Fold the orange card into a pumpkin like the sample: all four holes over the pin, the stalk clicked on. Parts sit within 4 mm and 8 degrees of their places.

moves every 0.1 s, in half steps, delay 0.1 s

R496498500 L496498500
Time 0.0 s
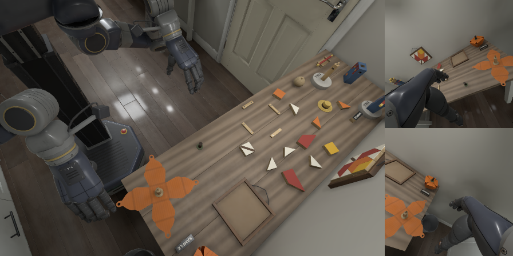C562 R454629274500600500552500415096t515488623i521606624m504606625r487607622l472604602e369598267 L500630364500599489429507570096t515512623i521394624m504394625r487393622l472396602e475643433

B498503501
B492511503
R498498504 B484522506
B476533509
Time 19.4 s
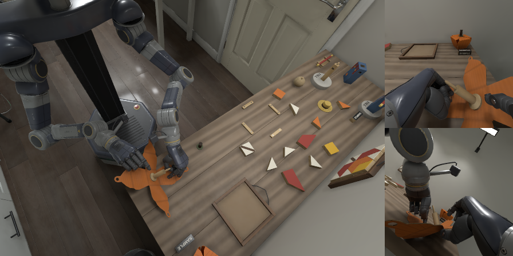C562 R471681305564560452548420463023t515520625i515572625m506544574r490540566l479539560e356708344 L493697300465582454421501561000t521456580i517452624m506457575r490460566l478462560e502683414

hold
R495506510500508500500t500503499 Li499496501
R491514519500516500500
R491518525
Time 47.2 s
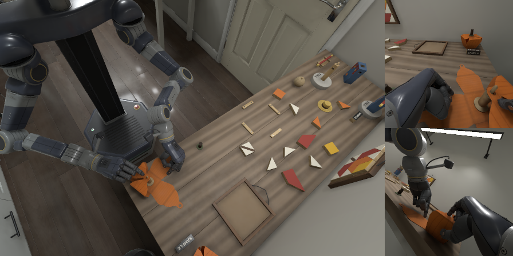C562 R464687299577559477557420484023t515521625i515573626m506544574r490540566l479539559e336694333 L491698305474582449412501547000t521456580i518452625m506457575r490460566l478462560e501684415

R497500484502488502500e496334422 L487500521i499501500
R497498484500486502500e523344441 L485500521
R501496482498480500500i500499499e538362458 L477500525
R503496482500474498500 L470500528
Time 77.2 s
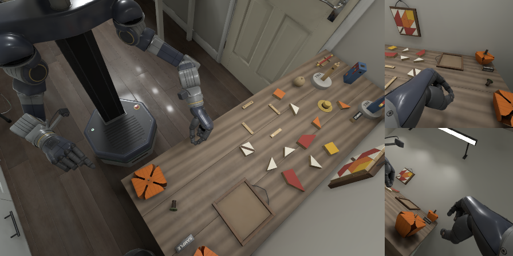C562 R431659298568560458551420468022t515521625i515573626m506544574r490540566l479539559e343711354 L515671326469577444412500548000t516459622i517448623m506456569r490460561l479460555e510680431

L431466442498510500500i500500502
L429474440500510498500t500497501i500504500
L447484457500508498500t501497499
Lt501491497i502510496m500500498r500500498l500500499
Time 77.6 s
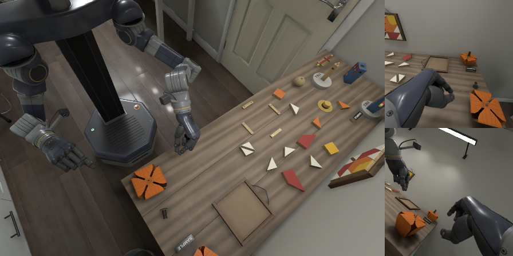C562 R431659298568560458551420468022t515521625i515573626m506544574r490540566l479539559e343711353 L499664313464577447417500556000t515460625i516446626m506456574r490460566l479461559e509672417

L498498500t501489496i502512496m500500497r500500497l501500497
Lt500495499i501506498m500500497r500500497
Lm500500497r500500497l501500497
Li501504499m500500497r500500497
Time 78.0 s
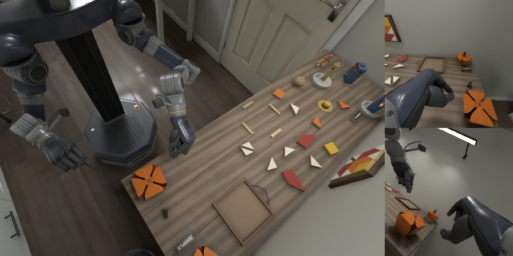C562 R431659298568560458551420468022t515521625i515573626m506544574r490540566l479539559e343711353 L497663310464577447418501557000t515459624i517449626m506456572r490460564l479461557e508671414

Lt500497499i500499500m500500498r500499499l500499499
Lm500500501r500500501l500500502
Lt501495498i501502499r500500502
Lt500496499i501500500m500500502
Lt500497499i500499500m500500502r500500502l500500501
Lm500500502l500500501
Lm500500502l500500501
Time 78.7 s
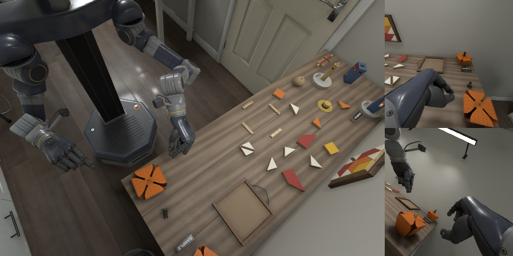C562 R431659298568560458551420468022t515521625i515573626m506544574r490540566l479539559e343711353 L497663310464577447418501557000t514461625i517450625m506456572r490460565l479461558e508671415

Lr500500501l500500501
hold
hold
hold
hold
hold
hold
hold
hold
hold
hold
hold
hold
hold
hold
hold
hold
hold
hold
hold
Lt500497499
Li500498500
hold
Li500499500
hold
hold
hold
hold
hold
Li500498500
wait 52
Li500498500
hold
hold
hold
hold
hold
hold
hold
hold
hold
hold
hold
hold
hold
R506496506509490510500t500499500i500501500 L506496534502498500500
R515492511517478517500t500497500i500503500 L514492565502498498500t500501499i500494501
R519492513519474521500 L521492583502498498500t500511500i499485502
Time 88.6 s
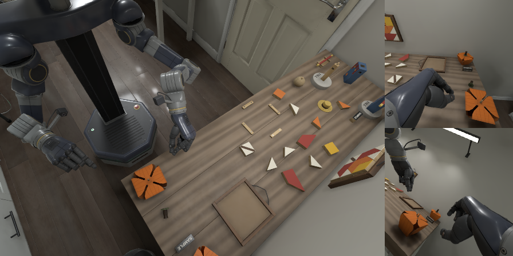C562 R432659299567565464556424467023t515521625i515573626m506544574r490540566l479539559e341709350 L498663315464577447417500556000t514461625i518450625m506456573r490460565l479461559e509672416

R521494511519476521500 L521492589504498498500t500519499i498476501m500500501r500500501l500500501
R525496511519476521500 L523492595504498498500t500518500i498477500e514510565
R525498511519476521500 L524492601504498498500i498487498e512510571
R527502511519476521500 L524490607504498500500t500504500e506514572
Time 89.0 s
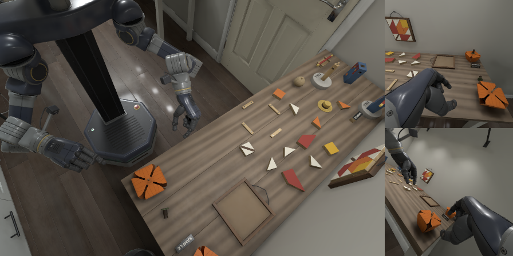C562 R436659302560579487573439469026t515518625i515576626m506544574r490540566l479539559e339696333 L503661335467579448416501555022t514479624i516428627m506456574r490460566l478461560e512675429

R529502508519474521500 L524490605504500500500e502514568
R531504508519474519500 L524492599504500498500e498512564
R533506508519476519500 L521492591506498498500t501499500e497508560
R532508506519476521500 L519492583
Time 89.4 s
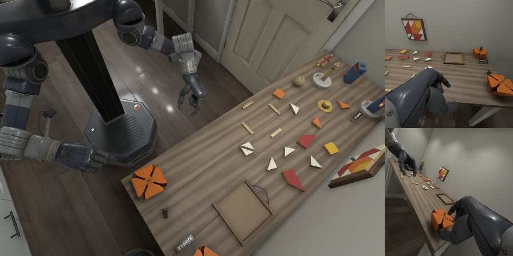C562 R443660305547588510587456477026t515518625i515576626m506544574r490540566l479539559e343684322 L508660357469580449415501553025t514481624i515426626m506456574r490460566l478461560e512679445

R532508506519476521500 L516492573504498500500
R532508506519476521500 L510496543t500499500
R530510504519476521500 L503498514
R530512502519476521500
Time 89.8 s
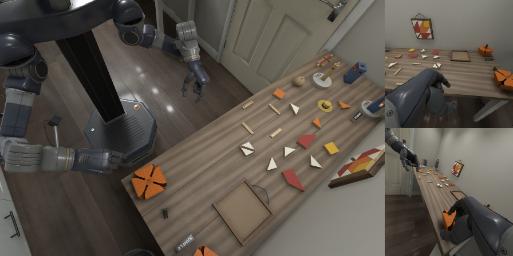C562 R449663307528591531596474489026t515518625i515576626m506544574r490540566l479539559e353674315 L512659369470582451415500552024t515480624i515425626m506456574r490460566l478461560e511680454

R528510502519476519500
R526510505519476519500
R526510503517476521500
R524510503517476521500
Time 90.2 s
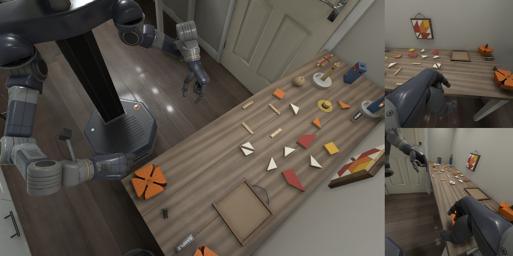C562 R455665308507587548599490505026t515518625i515576626m506544574r490540566l479539559e367665311 L512659369470582451415500552023t515479624i515425626m506456574r490460566l478461560e511680454

R522510503517478519500
R512506501511486511500
hold
L496498502500500498500
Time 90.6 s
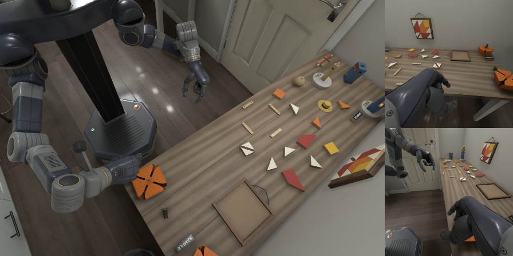C562 R459667308490582556598500518026t515518625i515576626m506544574r490540566l479539559e380657312 L512659369470582451415500552023t515479624i515425626m506456574r490460566l478461560e511680454

hold
hold
hold
B502500500
B510500500
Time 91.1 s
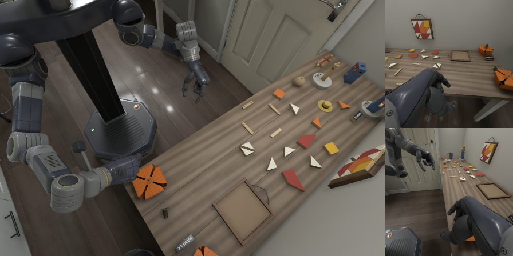C562 R459667308490582556598500518026t515518625i515576626m506544574r490540566l479539559e380657312 L512659369470582451415500552023t515479624i515425626m506456574r490460566l478461560e511680454

B520500500
B530500500
B539500500
R500500500 B546500500
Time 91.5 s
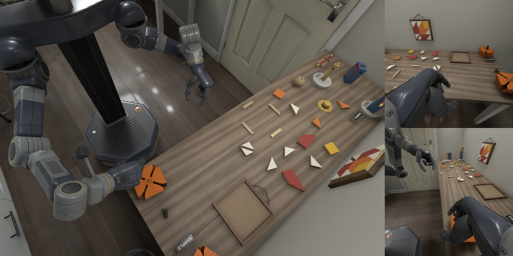C562 R463667302490582556598499518026t515518625i515576626m506544574r490540566l479539559e385657306 L516658363470582451415500552023t515479624i515425626m506456574r490460566l478461560e516680448

L498498500 B550501500
B551501500
B551500500
B550500500
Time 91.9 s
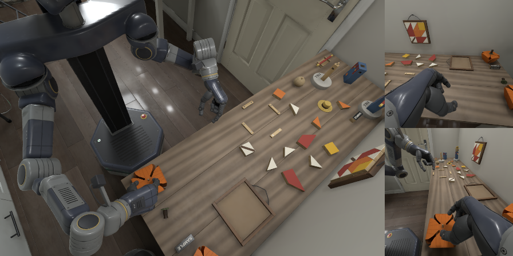C562 R476667285490582556598500518026t515518625i515576626m506544574r490540566l479539559e398657288 L529659345470582451415500552023t515479624i515425626m506456574r490460566l478461560e529680431

B546500499
B539500499
R496498504500500500500 B531500500
B522500500
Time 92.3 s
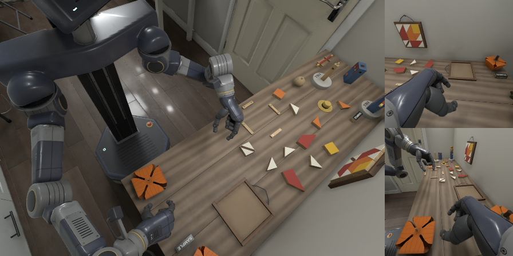C562 R488667268490582556598500518026t515518625i515576626m506544574r490540566l479539559e409657272 L541659328470582451415500552023t515479624i515425626m506456574r490460566l478461560e541680414

R496496504 B511500500
hold
hold
hold
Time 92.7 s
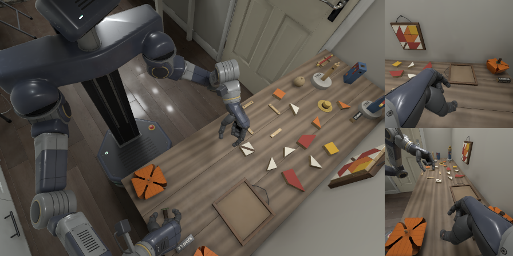C562 R492667263490582557598500518026t515518625i515576626m506544574r490540566l479539559e413657267 L545659324470582451415500552023t515479624i515425626m506456574r490460566l478461560e544680409

hold
hold
hold
hold
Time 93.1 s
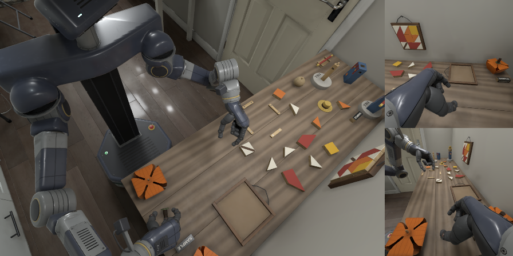C562 R492667263490582556598500518026t515518625i515576626m506544574r490540566l479539559e413657267 L545659324470582451415500552023t515479624i515425626m506456574r490460566l478461560e544680409

hold
R498526498500498500500
R500554496500496500500
R502570494500496500500
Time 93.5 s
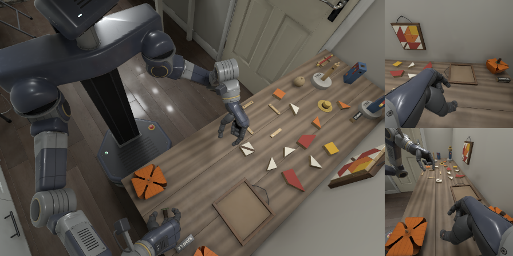C562 R491669263490582556598500518026t515518625i515576626m506544574r490540566l479539559e413658268 L544658324470582451415500552023t515479624i515425626m506456574r490460566l478461560e544680409

R502572494500496500500
R500570494500494500500
R500558496
R500534500
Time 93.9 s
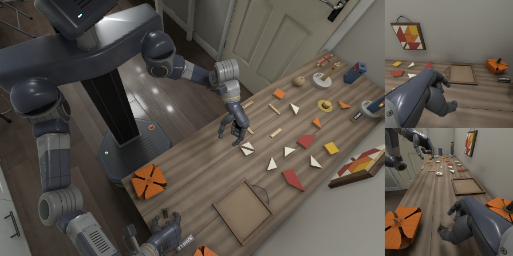C562 R492685262487582556598500522026t515518625i515576626m506544574r490540566l479539559e415665269 L545659324470582451415500552023t515479624i515425626m506456574r490460566l478461560e544680409

R498510500
hold
hold
hold
hold
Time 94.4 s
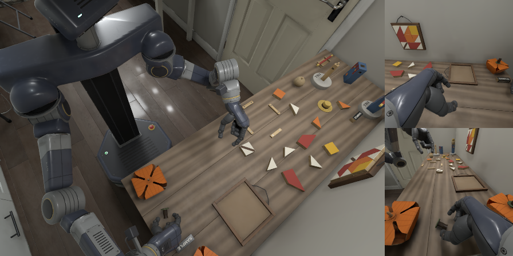C562 R492689261487582556597500522026t515518625i515576626m506544574r490540566l479539559e415666270 L545659324470582451415500552023t515479624i515425626m506456574r490460566l478461560e544680409

hold
R498496502
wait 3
R494516508500504500500e486514501
R491532515500510500500e468532502
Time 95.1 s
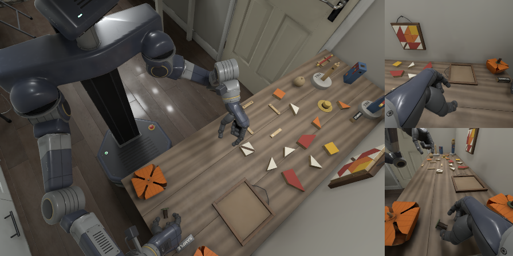C562 R492689261487582556598500522026t515518625i515576626m506544574r490540566l479539559e415666270 L545659324470582451415500552023t515479624i515425626m506456574r490460566l478461560e544680409

R491532517500508500500
R493522514
R497512510
hold
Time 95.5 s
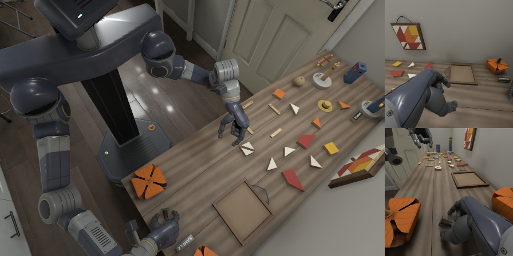C562 R491695265490582557598500518026t515518625i515576626m506544574r490540566l479539559e410672271 L545658324470582451415500552023t515479624i515425626m506456574r490460566l478461560e544680409

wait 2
R498500502t500506500i500493500
R498502502
Rt500506500i500493500
Rt500505500i500493500
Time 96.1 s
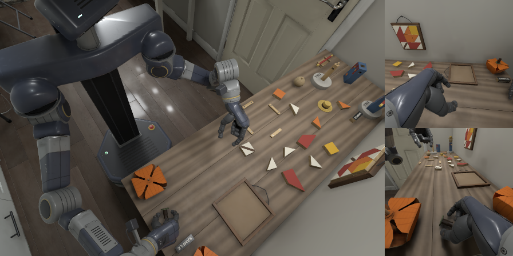C562 R491696265490582556598500518020t515522625i515571626m506544574r490540566l479539559e409673271 L545659324470582451415500552023t515479624i515425626m506456574r490460566l478461560e544680409

Rt500505500i500493500
Rt500505500i500493500
Rt500505500i501493500
Rt500505500i501493500
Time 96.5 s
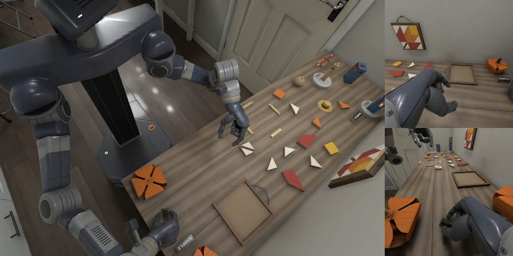C562 R491696265490582556598500518010t515528625i515563626m506544574r490540566l479539559e409673271 L545659324470582451415500552023t515479624i515425626m506456574r490460566l478461560e544680409

Rt500505500i501493500
Rt500503500
Rt500507498i501491497
R496500502t501513496i502485494m500500497r500500497l500500497
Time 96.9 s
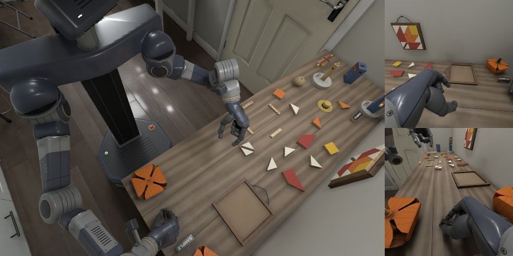C562 R491696265490582557598500518005t515531625i516558627m506544574r490540566l479539559e409673271 L545659324470582451415500552023t515479624i515425626m506456574r490460566l478461560e544680409

Rt502518493i503482492l501500497
Rm500500497
Rt502518494m500500497r500500497l501501498
Rm500500497l500500498
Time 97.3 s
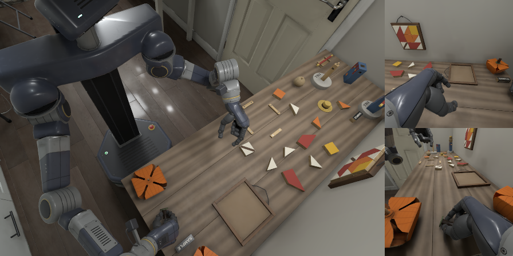C562 R491696265490582556598500518003t515532624i516556626m506544571r491540563l479539557e409673271 L545659324470582451415500552023t515479624i515425626m506456574r490460566l478461560e544680409

R498496502m500500497r500500497l500500498
R498484502m500500497r500500497l500500498
R498472500498500498500
R498468504484500497500m500500497r499501497l500501498
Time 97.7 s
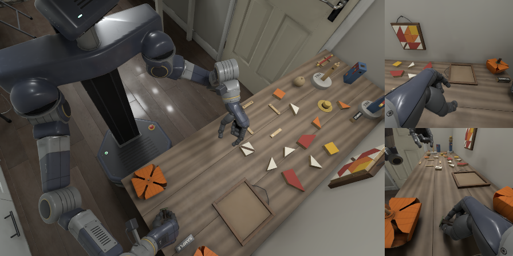C562 R491695265490582557598500518003t515532624i516556626m506544568r491540560l479540554e409673271 L545659324470582451415500552023t515479624i515425626m506456574r490460566l478461560e544680409

R496468506470500496500
R494468508464500494500m500500497l500501498
R497468510461500492500
R495468510461500492500m500501498r500502499l500501499
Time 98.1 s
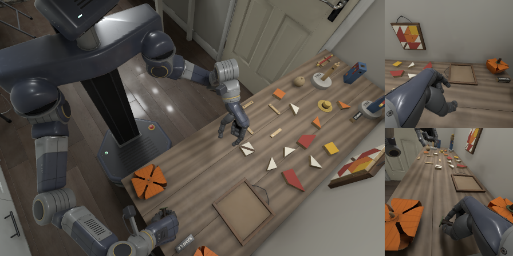C562 R491688265492591540598500518003t515532624i516556626m506544565r490541557l478541552e406671269 L545659324470582451415500552023t515479624i515425626m506456574r490460566l478461560e544680409

R495470510466500494500e477482491
R496482508480500495500
hold
hold
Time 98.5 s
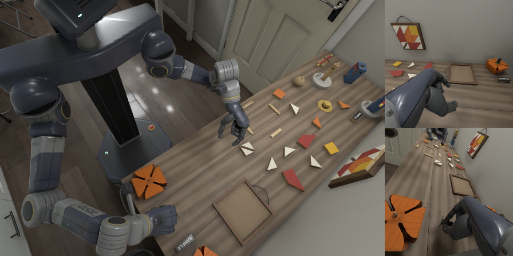C562 R490683266497599517598500518004t515532624i516556626m506545563r490542556l478542551e401669268 L545658324470582451415500552023t515479624i515425626m506456574r490460566l478461560e544680409

hold
R494484508484500497500
R491470517468500494500
R489466521464500494500
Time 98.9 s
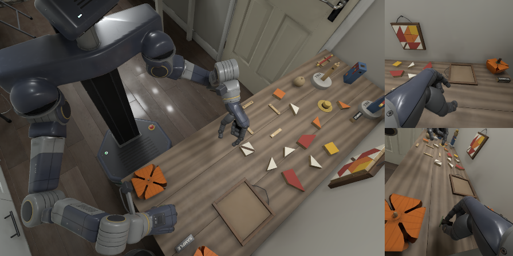C562 R490682267498599512598500518004t515532624i516556626m506545563r490542556l478542551e400668268 L545659324470582451415500552023t515479624i515425626m506456574r490460566l478461560e544680409

R487468523464500494500
R485468525461500492500
R484470529463500492500
R484474533464500494500
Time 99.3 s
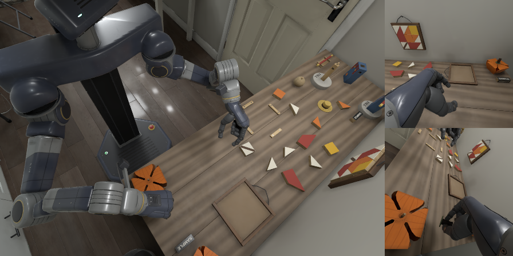C562 R488675270503599484598500518004t515532624i516556626m506545563r490542556l478542551e396665267 L545659324470582451415500552023t515479624i515425626m506456574r490460566l478461560e544680409

R482478533464500494500
R480480535464500494500e492476494
R480484535464500494500e494472494
R480490537464500494500
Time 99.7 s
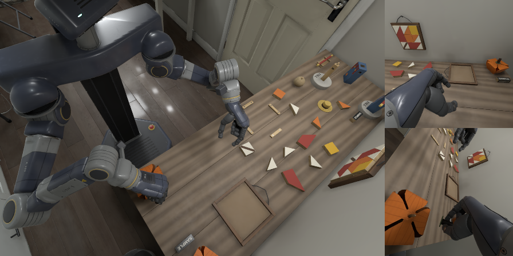C562 R485669277508590457598500518004t515532624i516556626m506545563r490542556l478542551e394660265 L545659324470582451415500552023t515479624i515425626m506456574r490460566l478461560e544680409

R480492537464500494500
R480496535462500494500
R480498533461500492500
R482502533464500494500
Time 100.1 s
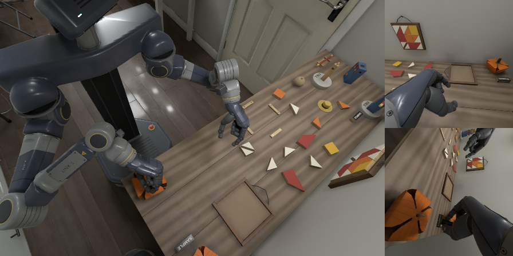C562 R481667283512573433598500518004t515532624i516556626m506545563r490542556l478542551e395655264 L545659324470582451415500552023t515479624i515425626m506456574r490460566l478461560e544680409

R482506531464500494500
R484508529464500494500
R484508529466500494500
R483506527478500495500
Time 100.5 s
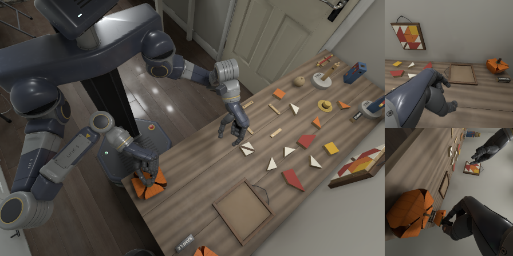C562 R477668289515551415598500518004t515532624i516556626m506545563r490542556l478542551e401651264 L545659324470582451415500552023t515479624i515425626m506456574r490460566l478461560e544680409

R485506521
R491504513
hold
hold
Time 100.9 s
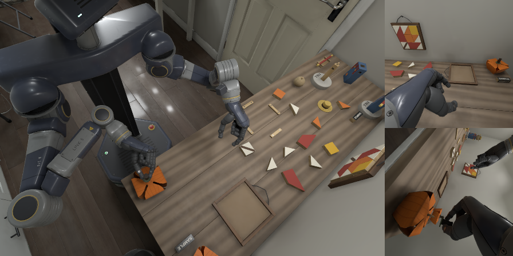C562 R475669294516542411598500518004t515532624i516556626m506545563r490542556l478542551e408650265 L545659324470582451415500552023t515479624i515425626m506456574r490460566l478461560e544680409

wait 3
R498500500
hold
R498500502
R498500502
hold
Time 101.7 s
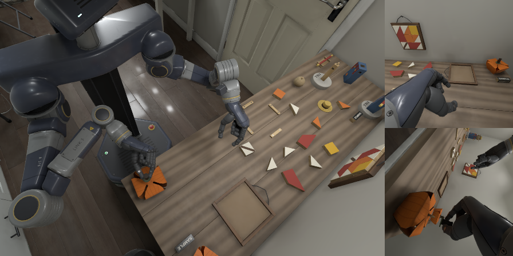C562 R475669294516542411598500518004t515532624i516556626m506545563r490542556l478542551e408650265 L545659324470582451415500552023t515479624i515425626m506456574r490460566l478461560e544680409

R498502500
R500510500500500496500e494500498
R500518502502500492500
R500518502500500492500
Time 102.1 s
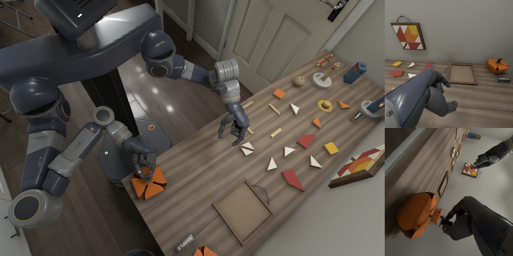C562 R475671294517542411598498518004t515532624i516556626m506545563r490542556l478542551e407650265 L545659324470582451415500552023t515479624i515425626m506456574r490460566l478461560e544680409

R498512502500500496500
R498508502
R498508500
R498510500
